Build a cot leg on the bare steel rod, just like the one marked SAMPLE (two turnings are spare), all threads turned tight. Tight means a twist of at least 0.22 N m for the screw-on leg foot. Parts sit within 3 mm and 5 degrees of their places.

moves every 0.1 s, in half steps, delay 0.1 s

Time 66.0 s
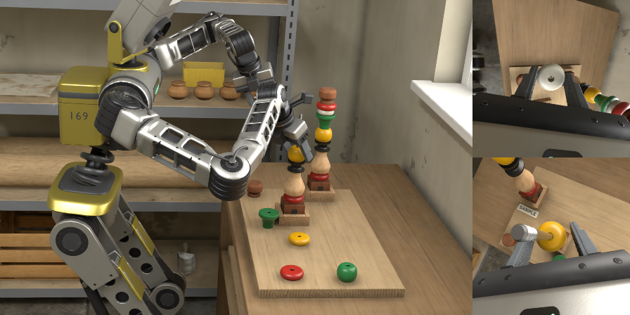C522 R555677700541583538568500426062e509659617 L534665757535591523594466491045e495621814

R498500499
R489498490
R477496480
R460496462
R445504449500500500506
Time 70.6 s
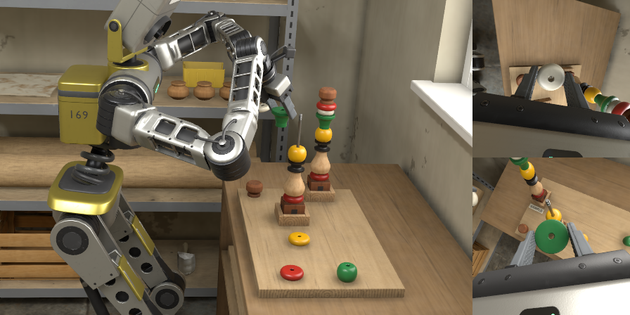C522 R543643689544580541568500427053e508644609 L534665757535591524594466491045e495620814

R517470512
hold
R502498501
hold
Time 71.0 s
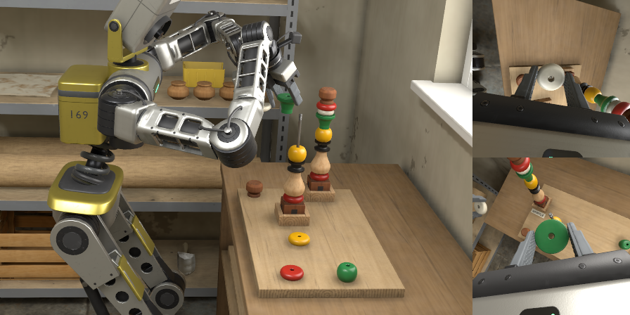C522 R545637691544580541568500427053e510638613 L534665757535591523594466491045e495620814

hold
R510500509
R521502519
R534502532
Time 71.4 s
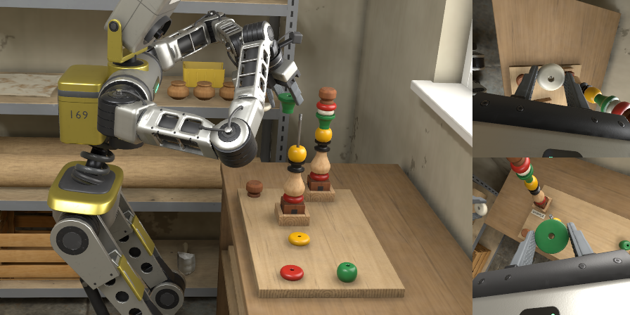C522 R547637692544580541568500426053e511638614 L534665757535591524594466491045e495620814

R540502538
R538502533
R526502523
R513506511
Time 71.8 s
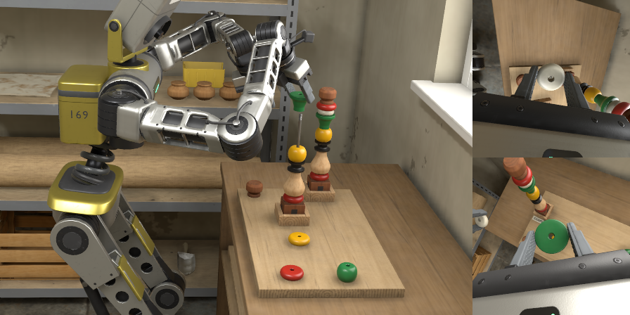C522 R554638699544580540568500427053e514637621 L534665757535591524594466491045e495620814

R503514503
R500522500
R500522500
R500516500
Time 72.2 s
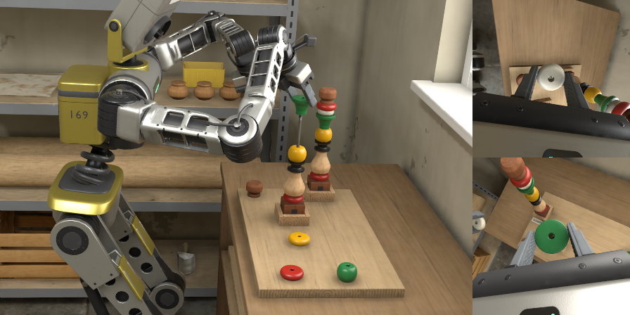C522 R555641700544580541568500427053e514638622 L534665757535591523594466491045e495620814

hold
hold
hold
R500512500
R500528500
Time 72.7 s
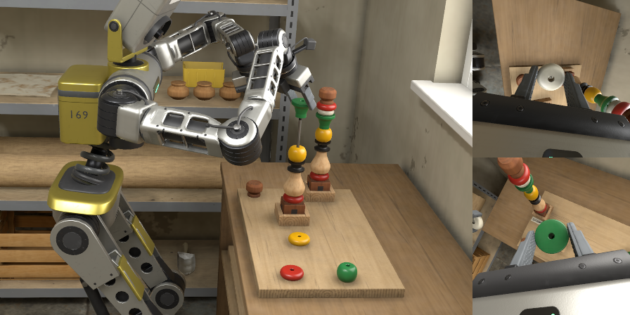C522 R555642700544580541568500426053e514640621 L534665757535591523594466491045e495620814

R500554500
R500572500
R500574500
R500562500
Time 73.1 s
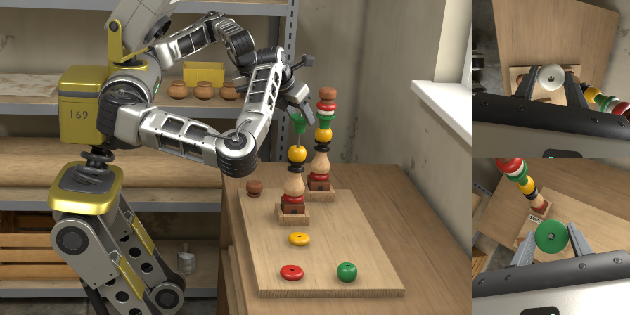C522 R555655700544580541568500426053e512646619 L534665757535591523594466491045e495620814

R498544499
R498528499500500500515
hold
R500504500
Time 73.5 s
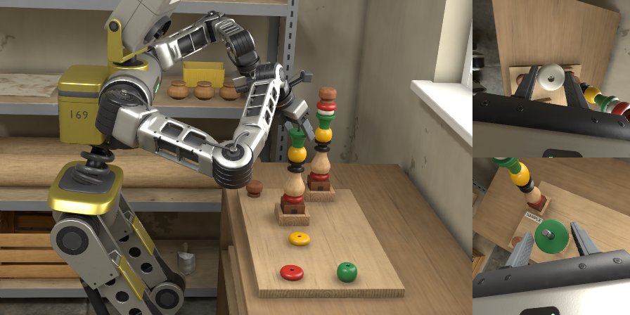C522 R555663700544580541568500426068e510652617 L534665757535591523594466491045e495620814

hold
R499500497
R489498490
R476494476
R458494453
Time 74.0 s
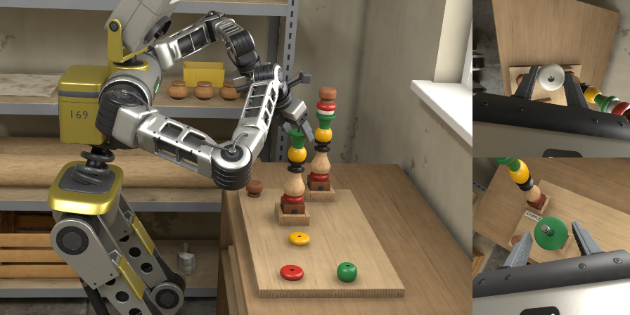C522 R554663699544580541568500426068e510652616 L534665757535591523594466491045e495620814

R448502433500502500503 L501500498
R463524421500508500500 L506494487501504503500
R483548415500512500500 L517488472502506507500
R497564411499514502500 L531478449501512511500
